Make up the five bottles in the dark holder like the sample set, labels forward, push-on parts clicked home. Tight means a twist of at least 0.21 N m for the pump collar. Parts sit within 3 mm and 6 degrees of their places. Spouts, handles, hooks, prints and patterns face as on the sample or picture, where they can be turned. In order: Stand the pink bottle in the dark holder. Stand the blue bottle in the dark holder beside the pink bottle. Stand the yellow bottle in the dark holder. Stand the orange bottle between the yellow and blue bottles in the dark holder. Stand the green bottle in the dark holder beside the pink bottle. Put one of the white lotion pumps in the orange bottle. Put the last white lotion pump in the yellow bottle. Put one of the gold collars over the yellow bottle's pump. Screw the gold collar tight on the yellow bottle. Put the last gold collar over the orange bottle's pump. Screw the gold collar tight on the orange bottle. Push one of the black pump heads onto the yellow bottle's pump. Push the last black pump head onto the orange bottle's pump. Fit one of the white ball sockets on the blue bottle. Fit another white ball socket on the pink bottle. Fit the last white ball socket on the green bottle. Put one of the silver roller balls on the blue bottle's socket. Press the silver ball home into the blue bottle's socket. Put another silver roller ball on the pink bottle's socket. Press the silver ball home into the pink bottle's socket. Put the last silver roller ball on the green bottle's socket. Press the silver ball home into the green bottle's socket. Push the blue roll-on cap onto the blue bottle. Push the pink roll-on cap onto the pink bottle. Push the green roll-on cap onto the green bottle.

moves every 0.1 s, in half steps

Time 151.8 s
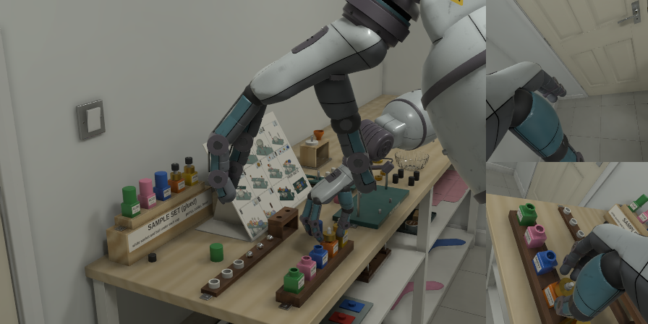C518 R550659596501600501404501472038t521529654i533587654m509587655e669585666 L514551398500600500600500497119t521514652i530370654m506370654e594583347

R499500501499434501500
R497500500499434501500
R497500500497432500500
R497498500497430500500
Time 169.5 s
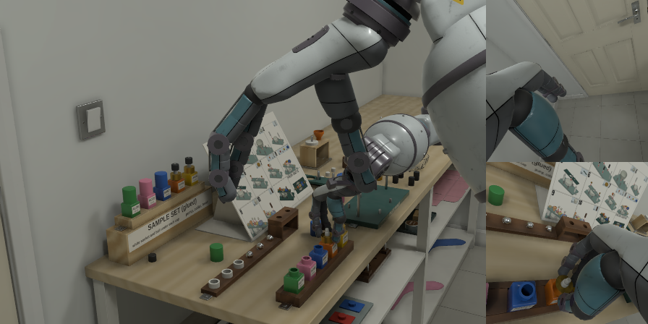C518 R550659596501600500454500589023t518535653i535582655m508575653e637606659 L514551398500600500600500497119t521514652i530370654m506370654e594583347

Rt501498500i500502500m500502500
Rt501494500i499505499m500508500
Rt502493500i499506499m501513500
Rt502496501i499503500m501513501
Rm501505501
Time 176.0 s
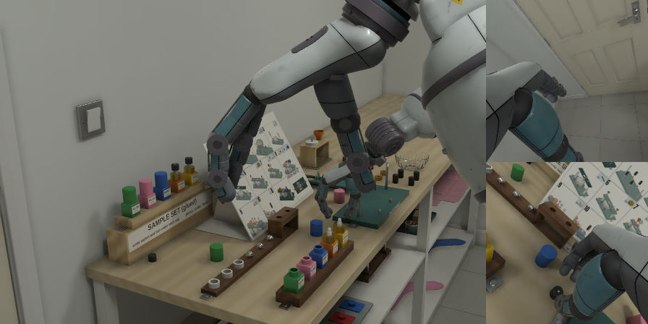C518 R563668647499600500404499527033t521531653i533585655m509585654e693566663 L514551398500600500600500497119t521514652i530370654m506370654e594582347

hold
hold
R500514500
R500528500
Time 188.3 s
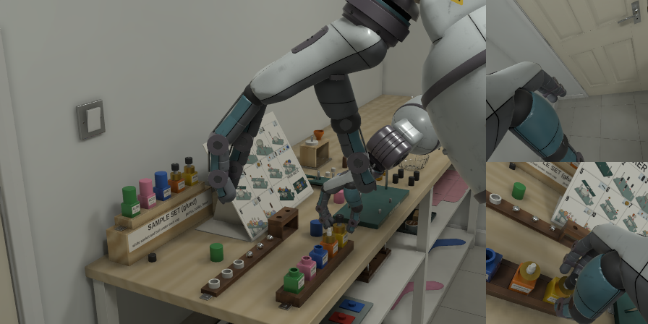C518 R559660610500600500422500562040t520527653i534588654m509588654e669585666 L514551398500600500600500497119t521514652i530370654m506370654e594583347

R500482500i499500500
R500458500
R500430500
R501410499
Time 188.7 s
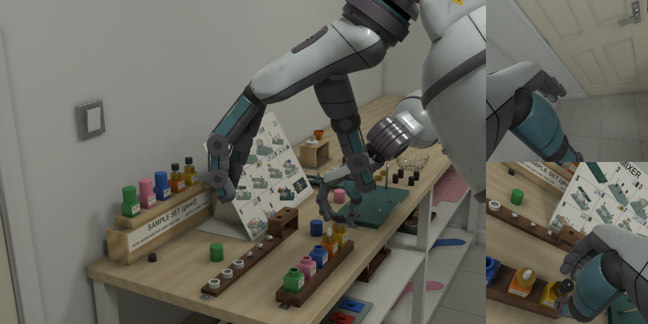C518 R559652611500600500422500562039t521528653i533588654m509587654e670583666 L514551398500600500600500497119t521514652i530370654m506370654e594583347

R501400499
R501402499
R500424500
R500448500
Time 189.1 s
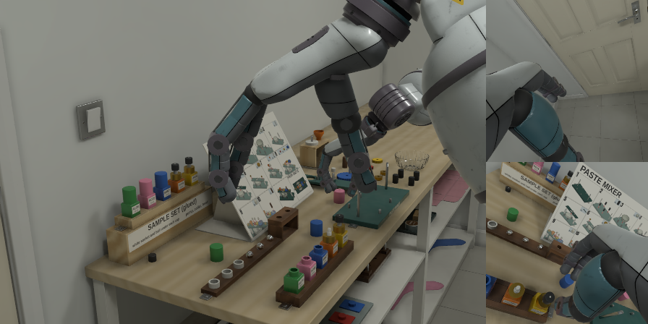C518 R559633610500600500422500562039t521528653i533588654m509587654e672581666 L514551398500600500600500497119t521514652i530370654m506370654e594583347

R499476501
hold
R500500500
hold
B501500500
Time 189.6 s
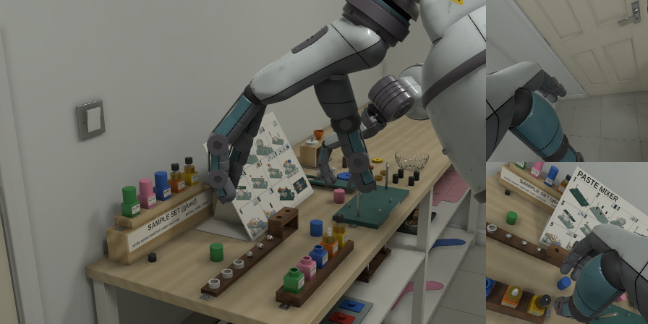C518 R559630610500600500422500562039t521528653i533588654m509587654e671581666 L514551398500600500600500497119t521514652i530370654m506370654e594583347

B509501500
B522502499
B532503499
B531503499
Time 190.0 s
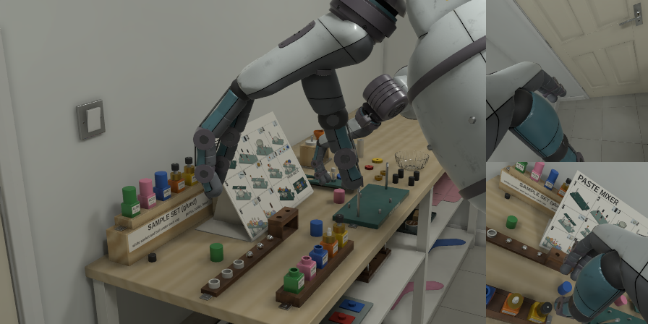C518 R553629610499600500422500562039t521528653i533588654m509587654e665581666 L508550398500600500600500497119t521514652i530370654m506370654e587583347

B519502500
hold
hold
hold
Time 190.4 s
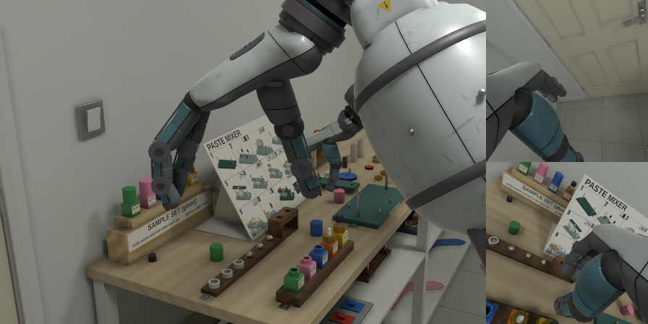C518 R547630610500600500422501562039t521528653i533588654m509587654e659581665 L501551397501600500600499497119t521514652i530370654m506370654e582582347

hold
hold
hold
hold
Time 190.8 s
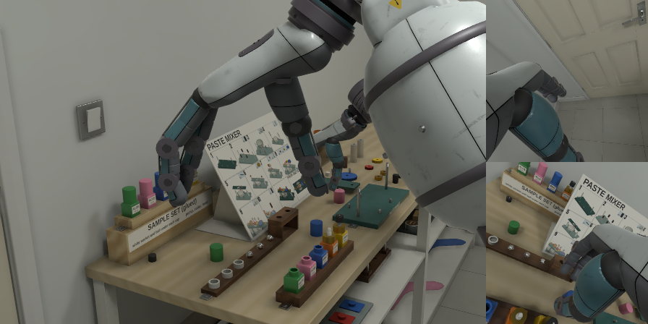C518 R547630610500600500422500562039t521528653i533588654m509587654e660581665 L501552397501600500600499497119t521514652i530370654m506370654e582583347

hold
hold
hold
R485492498500494500500
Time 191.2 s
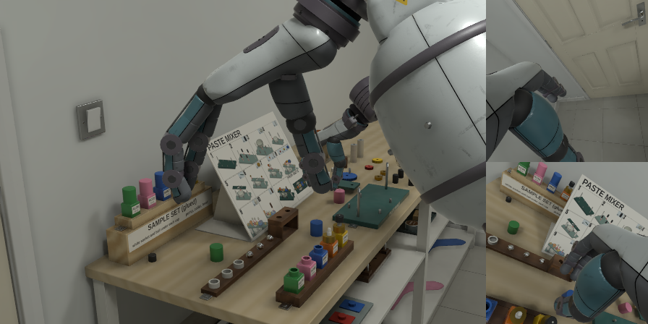C518 R548630610500600500422500562039t521528653i533588654m509587654e660581665 L502551397500600500600500497119t521514652i530370654m506370654e582583347

R469486498501488499500
R446490497501478499500
R424504496501468499500t500502500i500499500m500499500
R403520494503458500500t500501500i500501500m500501500
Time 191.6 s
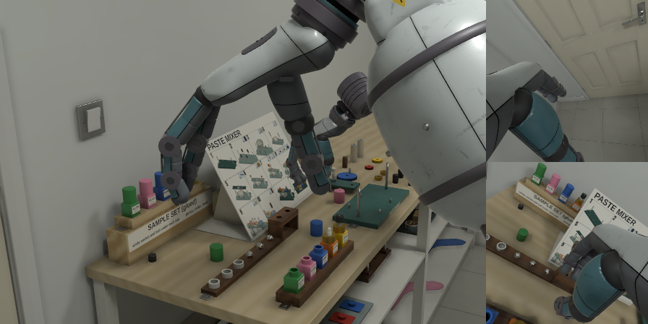C518 R538628609501600501414501550038t521529653i533588654m509587654e653586665 L502551397500600500600500497119t521514652i530370654m506370654e582583347

R393530494501454501500t501510498i500496499m500496499
R390536494501454501500t500501500i501500500m500499500
R390538494501454501500t500501500
R390540494503454503500t501511498i499495500m499495499e426544481
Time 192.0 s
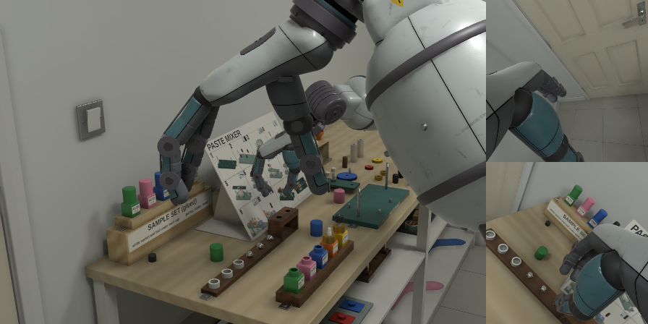C518 R516635608501600502402501520033t521533653i534587654m509586654e638596663 L502551397500600500600500497119t521514652i530370654m506370654e582583347

R390540494503454503500t500498501i500500501m500500501
R391540493503454503500t500499500i499500500m500500501
R391542493503454503500t499493501i500501500
R393542494503454503500i500499500
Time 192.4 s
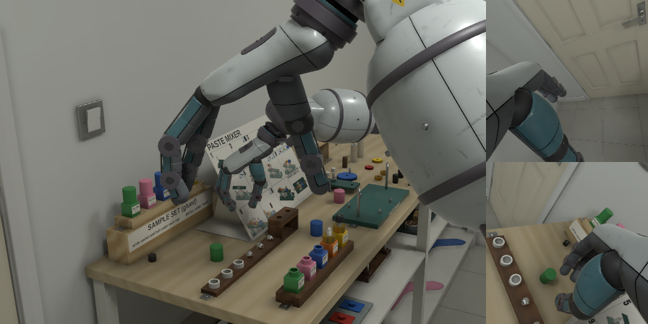C518 R494643607500600504401501488031t522534653i533586654m509585655e622606657 L502551397500600500600500497119t521514652i530370654m506370654e582583347

R391540496503454503500
R391540493501454504500
R391540493501454504500e404532441
R393542494503454503500e400524434
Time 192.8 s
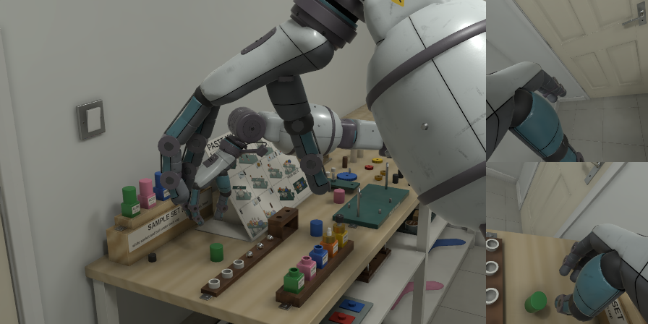C518 R471651606498600504410500456033t521532653i533585655m509585655e603614647 L502551397500600500600500497119t521514652i530370654m506370654e582583347

R391540496504454504500
R394542493503456503500
R397542493503458503500
R411542494503462503500
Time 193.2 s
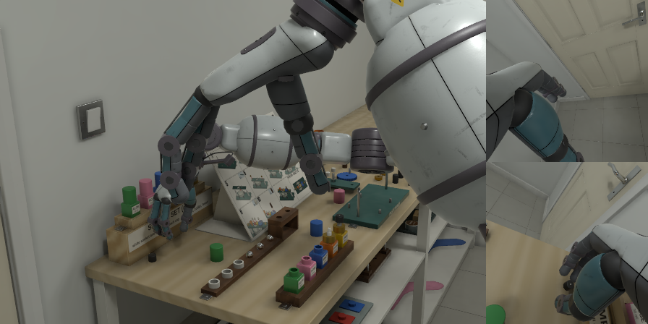C518 R450659605495600504428499430033t521532653i533585655m509585655e580617628 L502551398500600500600500497119t521514652i530370654m506370654e582583347

R424540496503468503500
R445534496503476503500
R462530497503484503500
R482520500503492503500
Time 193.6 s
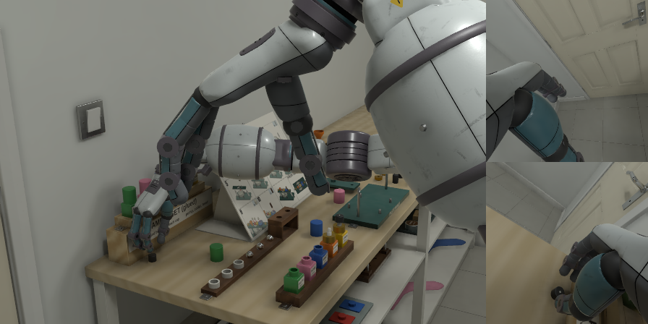C518 R438666604493600503442498419033t521532653i533585655m509585655e563613610 L502551397500600500600500497119t521514652i530370654m506370654e582583347

hold
hold
hold
R499514501
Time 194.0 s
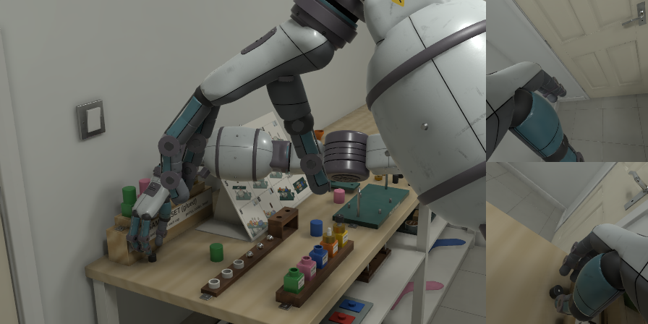C518 R437668604492600504444498417033t521532653i533585655m509585655e562613608 L502551398500600500600500497119t521514652i530370654m506370654e582583347

R497526503500500497500
R499534501
R500528500t500501500i500498500m500498500
R501522501t500505500i500495500m500495500
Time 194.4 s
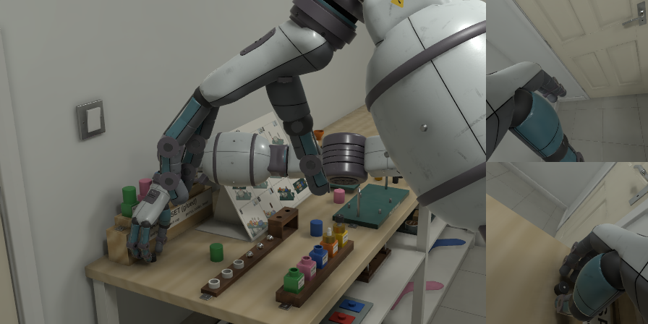C518 R436673604493600503444499417033t521532653i533585655m509585655e560614605 L502551397500600500600500497119t521514652i530370654m506370654e582583347

R500514503i500495500m500495500
Rt500504500i500495500m500495500
Rt500504500i500495500m500495500
Ri500495500m500495500
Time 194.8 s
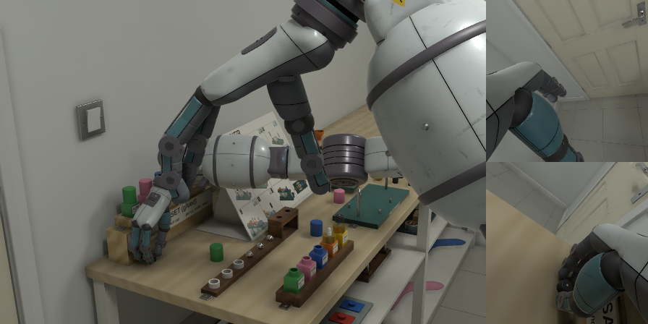C518 R436675604493600504444499417020t521537653i533578655m509578655e560614604 L502551397500600500600500497119t521514652i530370654m506370654e582583347

Rt500504500i500494500m500495500
Rt500504500i500494500m500495500
R501504501t500499500i500493500m500494500
Rt500502499i500497499m500499499
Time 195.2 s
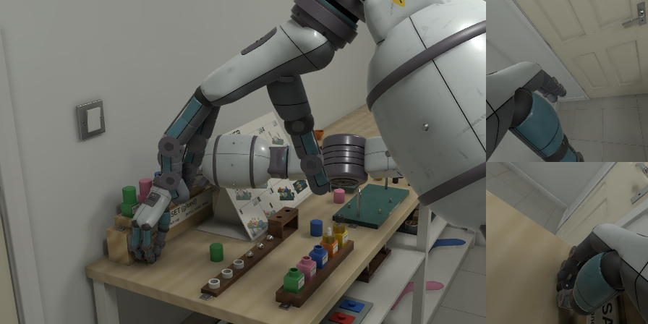C518 R436675604493600503444499417014t521539654i534573656m509572655e560614604 L502551397500600500600500497119t521514652i530370654m506370654e582583347

Rt501509498i499496498m500498498
Rt502516496i499496498m500497498
Rt502516496i499494498m499495498
Ri499492497m499493497
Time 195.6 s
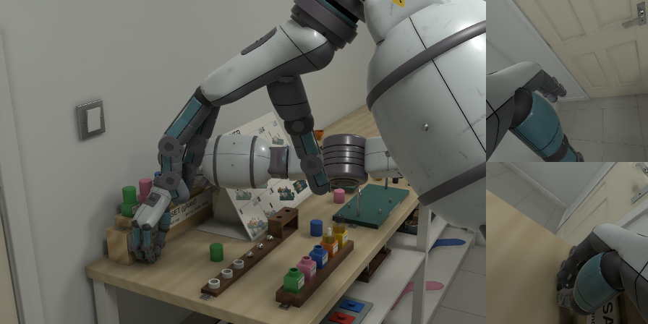C518 R436675604493600503444499417011t521541653i534573655m509573655e560614604 L502551397500600500600500497119t521514652i530370654m506370654e582583347

R500500500
R500494500
R501478499
R506456500
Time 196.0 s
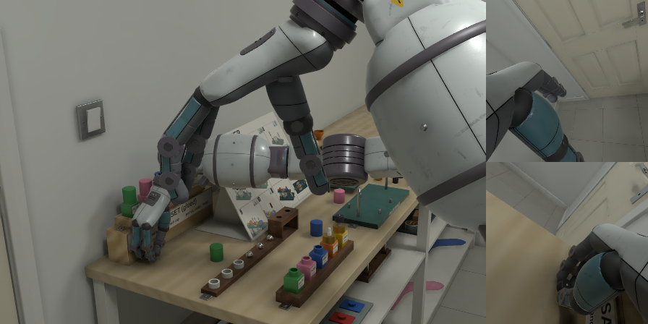C518 R436674604493600504444499417010t521541653i535573655m508571654e560614605 L502551397500600500600500497119t521514652i530370654m506370654e582583347

R524434500500502500500e541494560
R545422497499506501500
R574430498499508501500
R592444495499510501500
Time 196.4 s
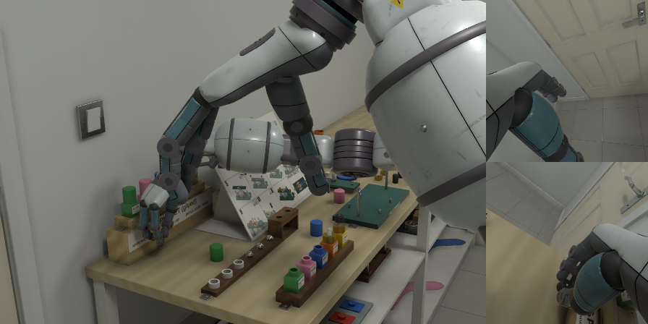C518 R445660604492600505441499419010t521541653i535573655m508571654e572615621 L502551397500600500600500497119t521514652i530370654m506370654e582583347

R607458493499512499500
R620468489499514499500e617504599
R628476490497514500500e624494596
R635482491496514498500e626484589
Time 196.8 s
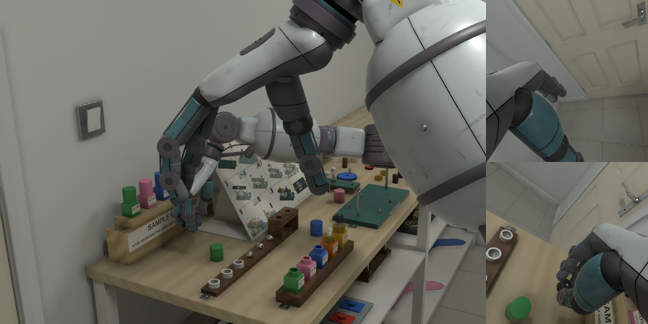C518 R465653602492600506434500425010t521541653i535573655m508571654e595616642 L502551397500600500600500497119t521514652i530370654m506370654e582583347

R635486491496514498500e623478577
R634488490496516498500e625466570
R634488490499516499500
R634490490497514497500
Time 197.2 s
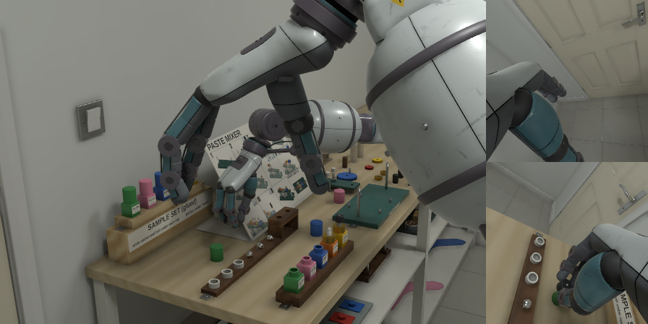C518 R495650600493600507426499433010t521541653i535573655m508571654e621609656 L502551398500600500600500497119t521514652i530370654m506370654e582583347

R634490490497514497500
R634488490499514499500
R634490490499516499500
R634492490497516500500i497491497m500495498
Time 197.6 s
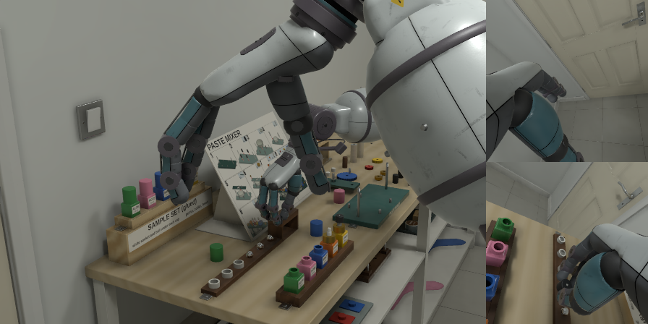C518 R522647598493600507419499441010t521541653i535573655m508571654e646594664 L502551398500600500600500497119t521514652i530370654m506370654e582583347

R627496491497514497500
R617500492499512499500
R591506493499510499500e581424494
R563512495499508499500
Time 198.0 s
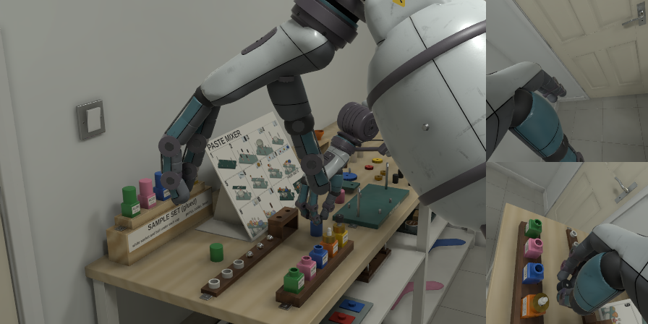C518 R546647596494600507414498449011t521541653i533573655m509571654e667574665 L502551397500600500600500497119t521514652i530370654m506370654e582583347

R534514499
hold
hold
hold
